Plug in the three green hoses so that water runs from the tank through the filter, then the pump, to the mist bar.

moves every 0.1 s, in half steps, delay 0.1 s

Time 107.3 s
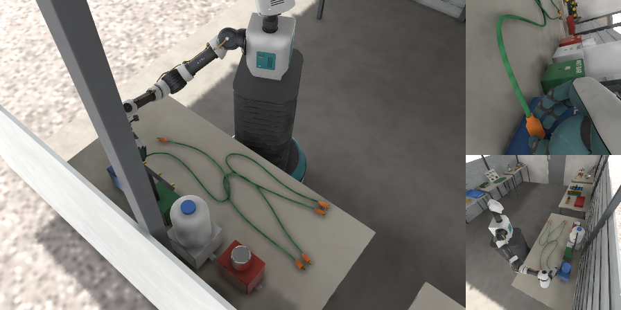C554 R386887523485581443588484455018t516532624i525566626m505562626r490543556l478542551e428851614

hold
R505494504
R507494504i500498500
R509498504500508500500
R513500506503516499500i500498500
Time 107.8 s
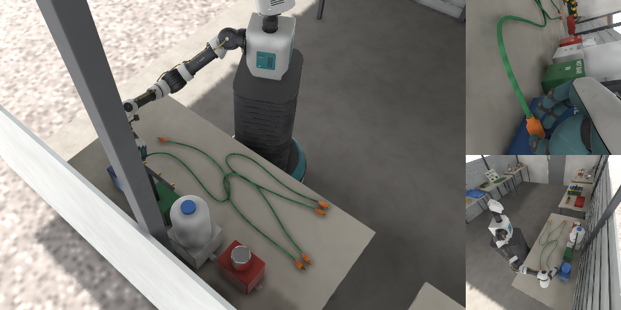C554 R387887524484581444587485453017t516532624i525565626m505562626r490543556l478542551e428853616

R513502509504520497500i501500500
R513502509501522498500t499502501i499494500m501495500r500497510l501497508
R513502506501522498500l501497509
R513502506503522499500t499503501i499493500m501500500
R509502504503514499500t500499500i499493500m501501499
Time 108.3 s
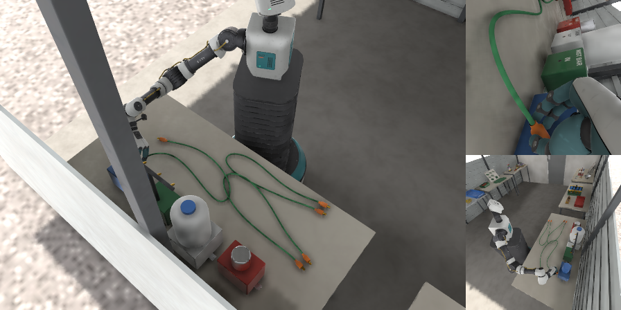C554 R389888525475583449576484437014t514531625i524559626m506561626r490540565l479539559e428857627

Rt501505499i499498499m500496498
Rt502513496i499495497m500490496r500501498l500501498
R501496503t502518494i498493496m500489496r500500497l501500497
Rl501500497
Rr500500497l501501497
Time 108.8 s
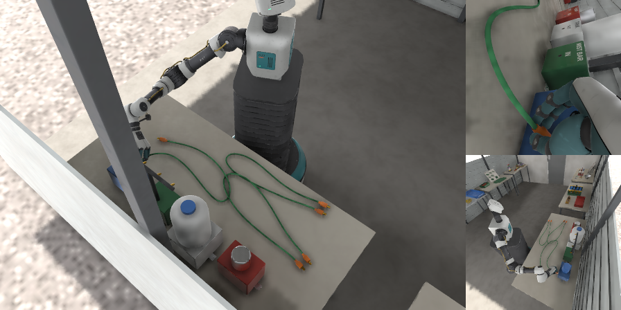C554 R389889526474583450575485435008t515535624i523556625m507560625r490540564l479539557e428857628

Rr500500497l501500497
R502494501l500500498
R501492498r500501497l500500498
R496490494
R491490491t501516494r500501497l500501498
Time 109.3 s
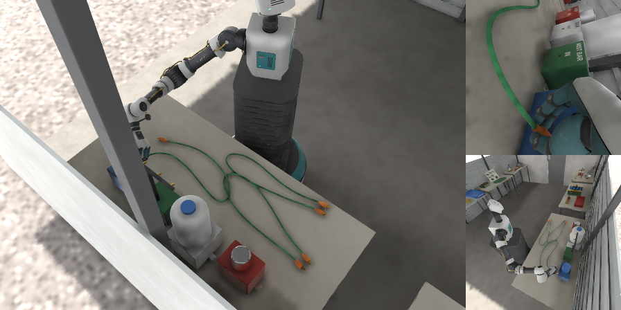C554 R389889525475583451575485436008t516535624i523556625m507560625r490540559l479539554e428857627

R488492488t501519493i499492497m498489495
R485496486t500520492i499490496m498488495r500501498
R483496485t499521492m499487495l500501499
R479498483r500501499
R478498485r500501499l500501499
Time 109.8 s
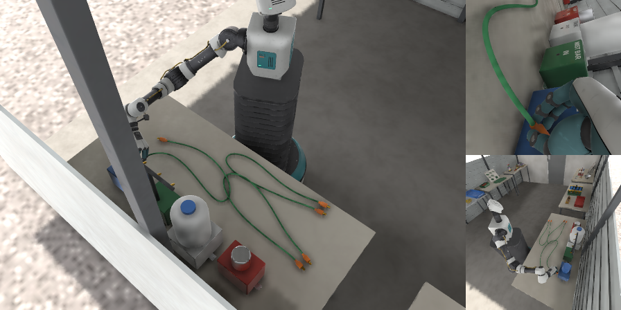C554 R388888524476583451575484436007t522536624i525557625m507560625r490542557l478541551e428857622

R482498487
hold
hold
hold
R495502496
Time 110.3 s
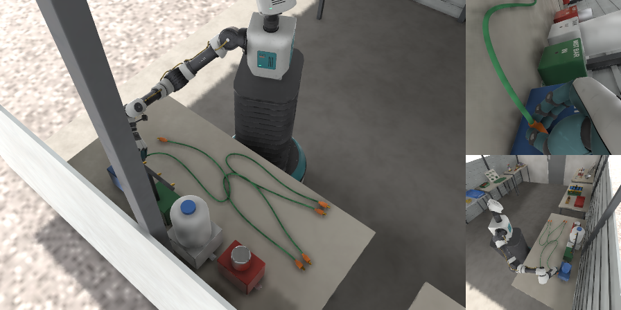C554 R387888523476583451575484436007t523537623i525558625m508560626r490542556l478542551e428856621

R501502498
R507504504
R511504505
R510504507500502500500
hold
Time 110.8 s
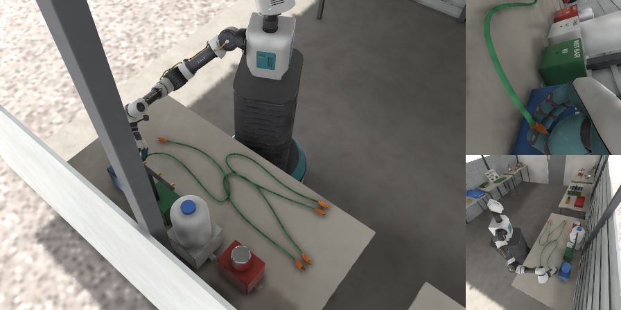C554 R387888524474583450575484435007t520536624i524557625m507560626r490542556l478542551e428857625

R507502504t499520491r500501500
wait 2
Rt500511497i499495499m499494498
R505500504t500500501i500501500m500501500r500499500
R505496504t500498500i500503500m500502500
R505490504t500497500i500504500m501504500
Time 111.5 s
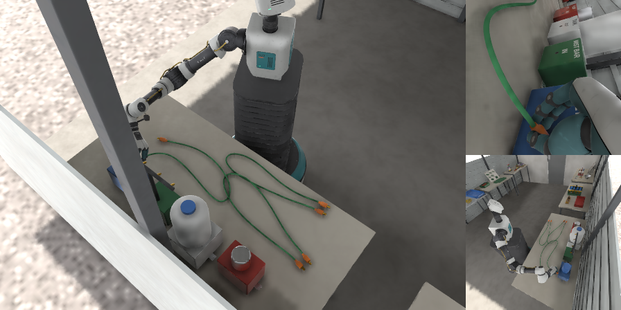C554 R388888524474583450574484435012t520534624i524559625m507562626r490542556l478542551e428857625

R514476516t499491500i500510500m500509500r500499502l500499501
R524464528500504500500t497492500m500508499l501497503
R532456536499520502500t497494500m499504499r500499506l501498505
R538458536501540503500t497498500i499502500r500499504
R540466533499550502500
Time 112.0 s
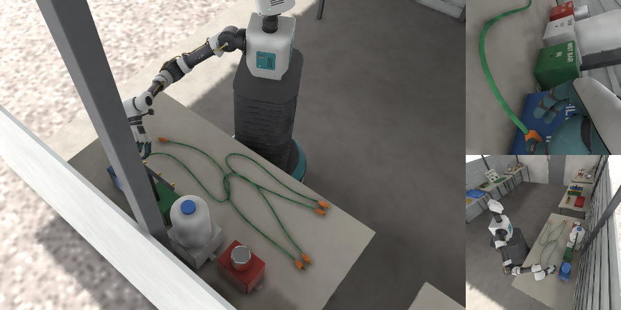C554 R392881531467583455565486425028t517526624i524568625m506569625r490541561l479539555e424853641

R540472528497552501500r500500502l500500502
R539480526497552501500t499500500
R537484525499554502500r500500502l500500502
R535490528499556502500r500500502
R536492531498562504500l500500502
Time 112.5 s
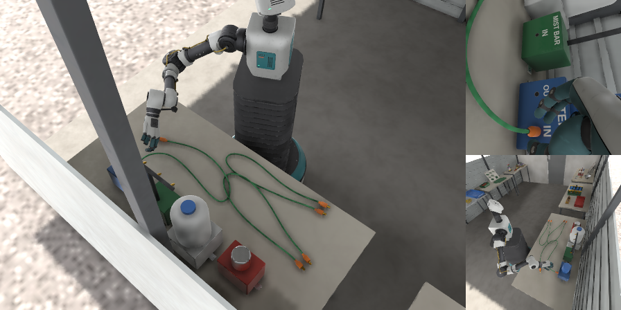C554 R401876538449582474526485405029t515525624i523568625m506569625r490541564l478539558e428858650

R537494534498564504500r500500502
R537496534498566504500
R544496542500558504500
R560498559501540503500
R570498575502522501500
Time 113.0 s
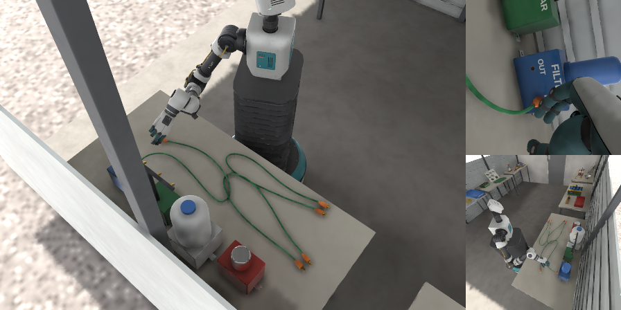C554 R411876549441580499479484404029t515525624i523568625m506569625r490541566l478539559e454884638

R569502578
R559508567
R543516544
R526516524
R512510508
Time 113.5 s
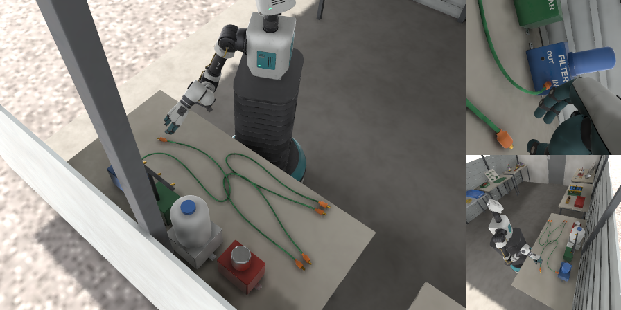C554 R424879564441580502475484404029t515525624i523568625m506569625r490541566l478539559e467889648

hold
hold
hold
hold
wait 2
R504498497
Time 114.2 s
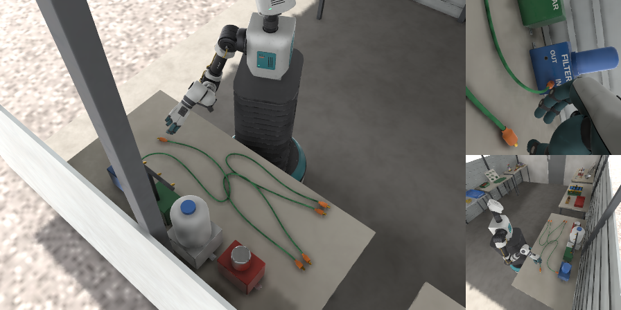C554 R424879563441580502475484404029t515525624i523568625m506569625r490541566l478539559e467889648

hold
hold
hold
R492512498500504500500
R479528497499506502500
R467544495501508503500
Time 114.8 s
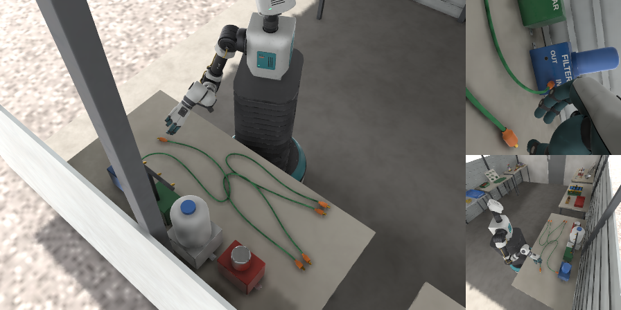C554 R422882563441580503473484405029t515525624i523568625m506569625r490541566l478539559e467889649

R461554492501508503500
R462556495
R470552498t500505500i500495500m500496500
R481540502500502500500
R489528504t500505500i500495500m500496500
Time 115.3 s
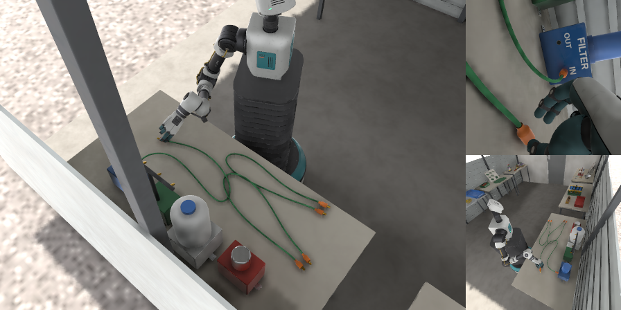C554 R414895562440580506470485406024t515528624i524566625m506567625r490541566l478539559e463887655

R497516501t500504500i500495500m500495500
R500512500t500504500i500495500
R503506499t500499500i500500499m500495500
R502506501i500501500m500495500
Rt501502500i500498500m500501500
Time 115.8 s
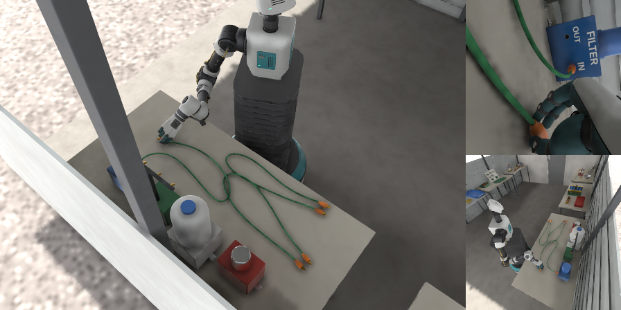C554 R413898562440580506469484406016t514530625i524562625m506561625r490541566l478539559e463887656

Rt502512497i499493499m500497498r500500499l501500499
Rt503521493i499489497m499492496r500500497l501500497
Rt504526490i498486495m499488495
Rr500500497l501500497
Ri498485494m500488494r499500497l501501498
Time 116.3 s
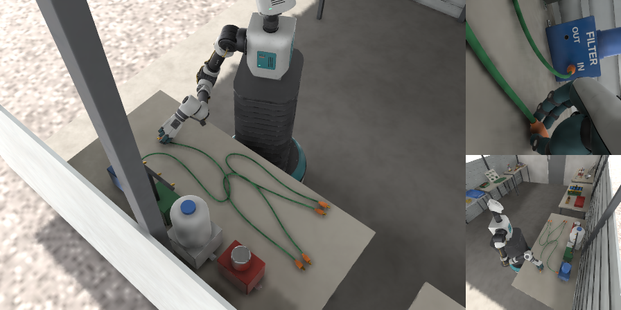C554 R413898562440580506469484406012t515534624i523561626m506560625r491540563l479539556e463887656

Rt503523491l501501498
R499494502t502521492i498488495m500490495r500500497l500500498
R496474498t502520493i498489496l500500498
R487450485500492500500t502519494m499491496r500501497l500500498
R473430464500478500500t501512497i499492498m500494498l500501498
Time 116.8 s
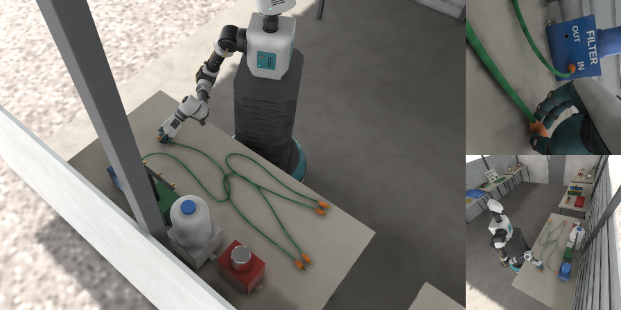C554 R412896562440580506469484406012t515533624i524561625m506560625r490540559l479540553e459885655

R462430455502470501500r500501498
R459440453500470500500t501513496r500501498l500501499
R466456461501474498500t501515495i498492497m499493497l500501499
R477468471501482498500t501516494i498491497m499492496r499501499
R487480480500488500500t501514495i498492497m499493496r499501499
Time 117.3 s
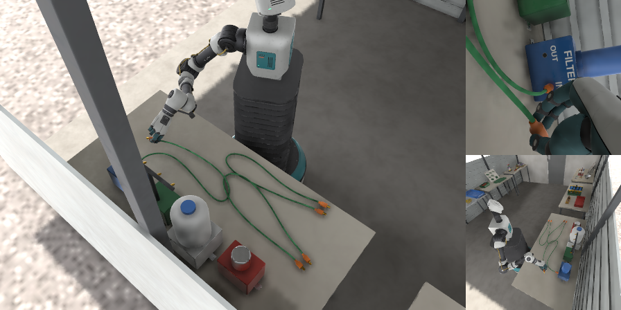C554 R402882551441580493492486401012t515533624i524560626m506560625r490542556l478541551e436868654

Rt501511497i499493498m500495498
R501494498
hold
hold
B501501501
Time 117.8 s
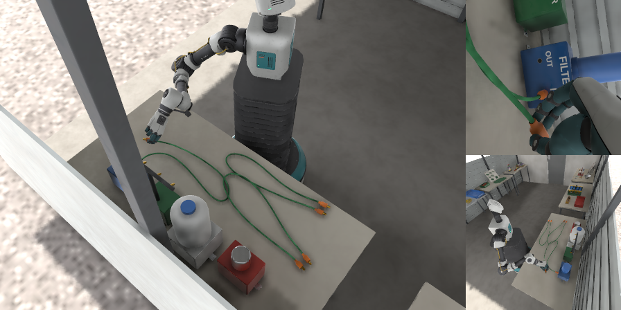C554 R401881549441580491495485401013t515533624i524560626m506560625r490543556l478542551e434866654

B504506506
B511517516
B519529527
B526540537
B531548544
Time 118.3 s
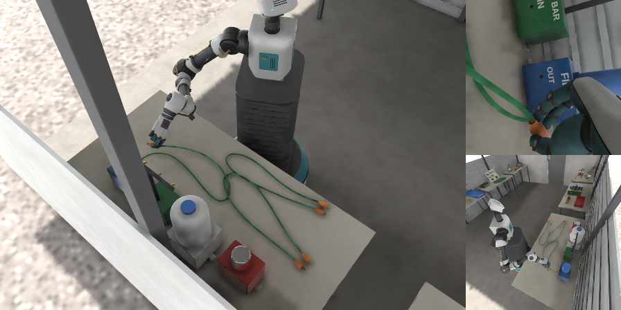C554 R412880536442580487501485401013t515533624i524560626m506560625r490543556l478542551e443867637

B534553549
B533553549
B531550547
B527544542
B522534533
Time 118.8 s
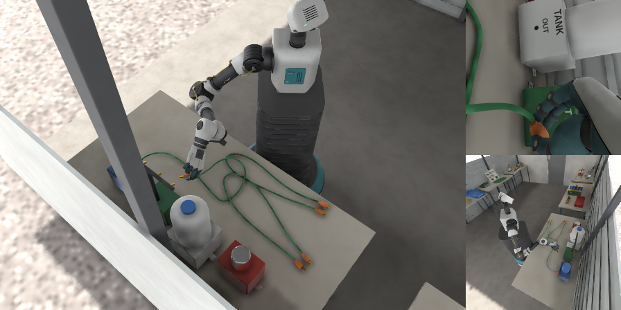C554 R456881491444580478517485403013t514532624i524560625m506560625r490543556l478542551e466866599

B515523523
B508511511
hold
hold
hold
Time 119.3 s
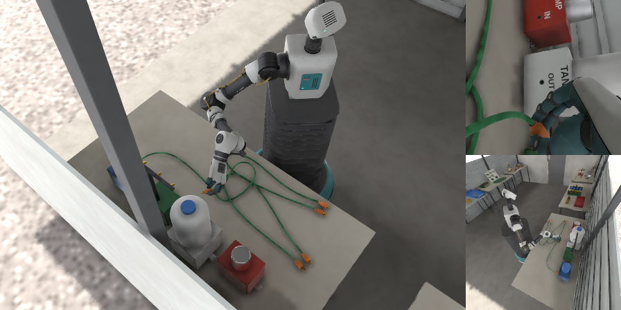C554 R470881480446580475523485404013t513532624i524559625m506560625r490543556l478542551e472865590

Rt503513496m500494497
Rt504515495i498493497
Rt504514496
Rt503512496i499494498
hold
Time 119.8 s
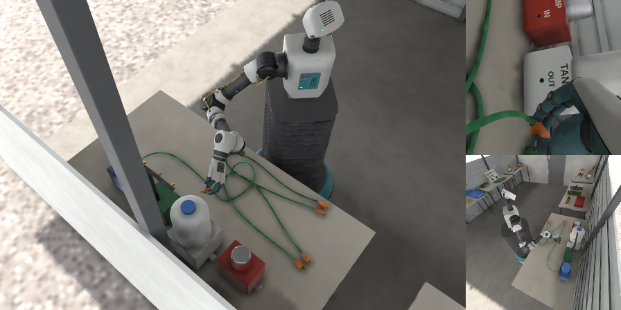C554 R471881480446580475523485404013t514532624i524560625m506560625r490543556l478542551e473866590

hold
hold
hold
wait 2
R512496493500490500500t504514496i498494498
R526498484500480500500t504516495i498493497m500493497
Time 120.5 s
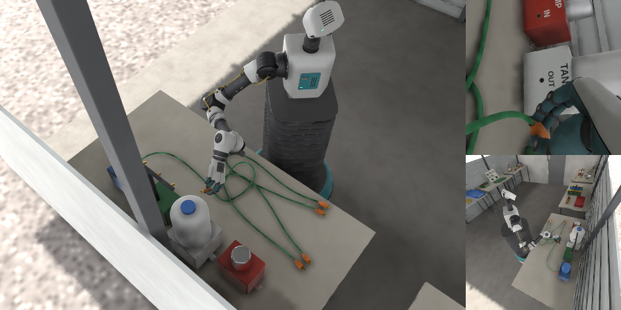C554 R471881480446580474525485404013t514532624i524559625m506560625r490543556l478542551e473866590

R539498475500466500500t504518494i498492497
R549500468501458498500
R553500464501452498500
R553502459499452497500m499492497
R550504458499452497500
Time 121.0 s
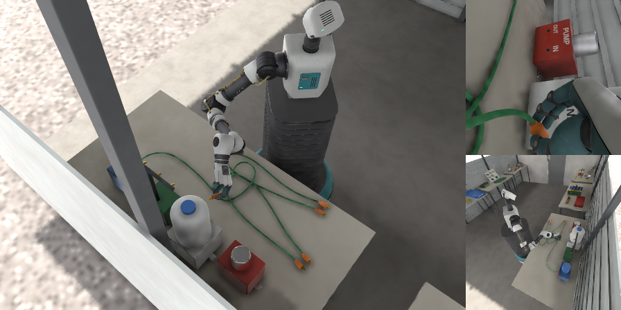C554 R483882471460581457557485419012t514532624i524559625m507560625r490543556l478542551e475868585

R544508457501452498500
R530512457501458498500
R516516459500468500500
R502518465498482499500
R493516474
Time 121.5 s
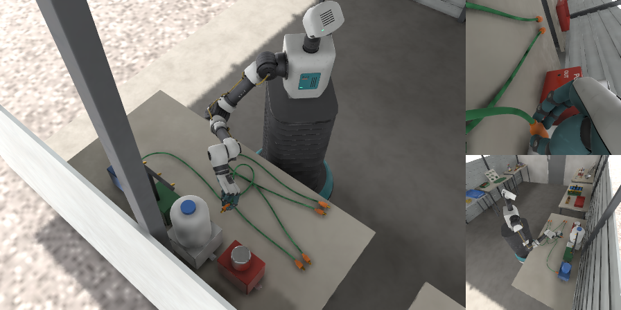C554 R489886459475581447579485440012t514532624i524559625m506560625r490543556l478542551e480870574

R493510488
hold
hold
Rt504512497i499495499m500495498r500501500
hold
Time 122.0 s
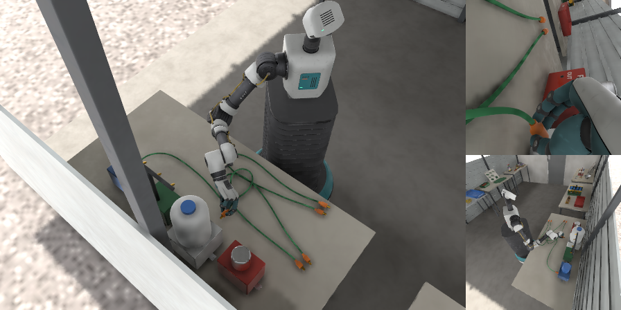C554 R488887458476581447579484441012t514532624i524559625m506560625r490543556l478542551e482871573

hold
Ri498493498
R501494503
R500494504
hold
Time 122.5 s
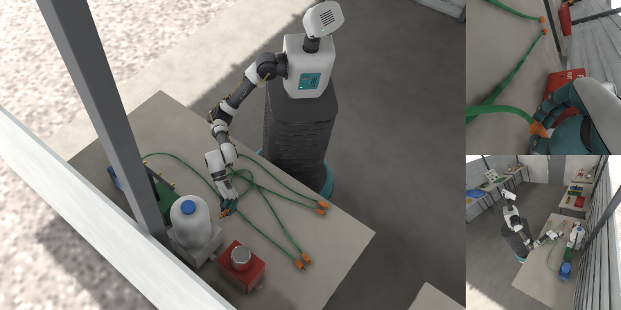C554 R488887458476581447579484441013t515532625i523560626m506560625r490543556l478542551e481871573

hold
hold
R487498494502494501500
R472500489502488501500
R462500486500484500500t502513496
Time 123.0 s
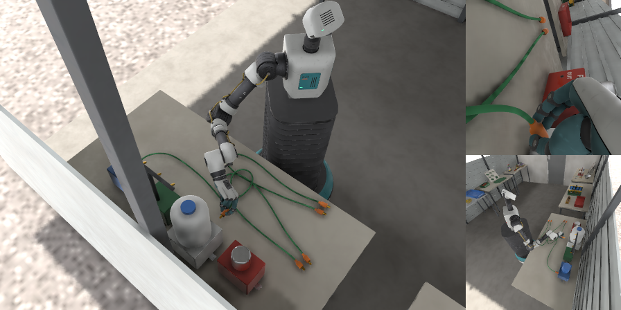C554 R485888457478581446581485444013t515532625i523560626m506560625r490543556l478542551e480869572

R461500485500484500500t502515495i499492497m500494497
R464498482500490500500t502517495m499493497
R471498481i499491497
R481498484t502515495i498493497m500494497
R485496486t502513496i498494498m500495498
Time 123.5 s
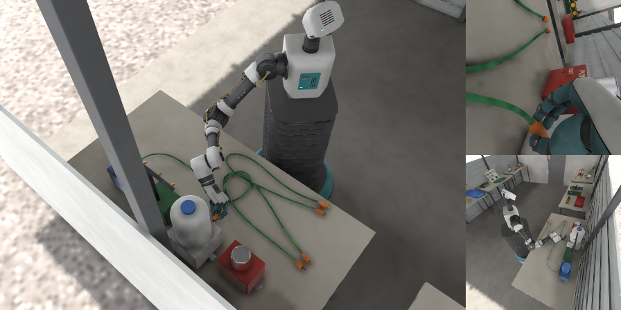C554 R477888452482582445585485450012t515533624i524559625m506560625r490543556l478542551e478864566

R489494486t502512497
R491492487i499494498
R490492488
R486492488t500514496i499492498
Rt499515495i498490497m500494498
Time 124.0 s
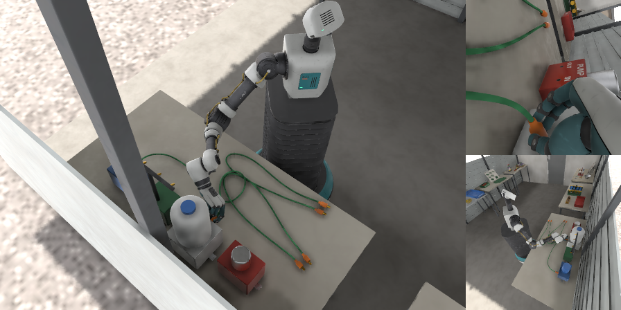C554 R474888449482582445585485450013t517533625i524561626m506559625r490543556l478542551e480864561

R494496495t499517494m500493497
Rt499516494i498489496
hold
Rt498515495
Rt498516494
